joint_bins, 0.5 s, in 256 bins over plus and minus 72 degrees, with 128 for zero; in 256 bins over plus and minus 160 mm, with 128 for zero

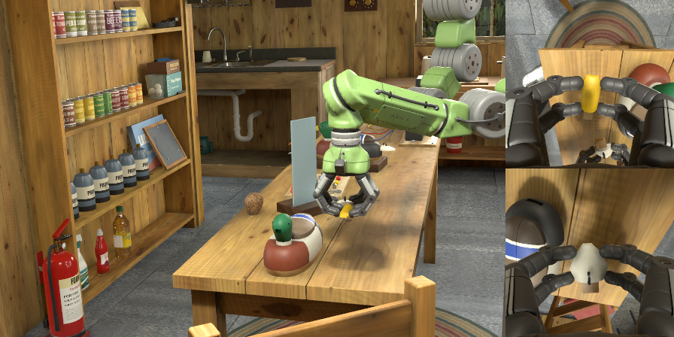R joints -30 -8 51 64 129 136 -10, 444 13 910, 0 0 -100, -98 20 0, 24, tips 19 -22 130, 18 19 130, -18 25 130, -18 -27 130. L joints 0 -14 68 54 127 138 -81, 501 199 949, 0 0 -100, 88 -48 0, 17, tips 18 19 130, 18 -15 130, -18 -16 130, -18 16 131. Torso joints 788. Base. Camera 919 1475 1375, -17 -96 -23, -98 18 -4

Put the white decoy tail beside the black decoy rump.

134 124 135 128 123 135 123 20 128 128 128 128 128 128 128 128 128 128 128 128 130 141 119 121 132 122 129 5 128 128 128 128 128 128 128 128 128 128 128 128 128 128 128 128
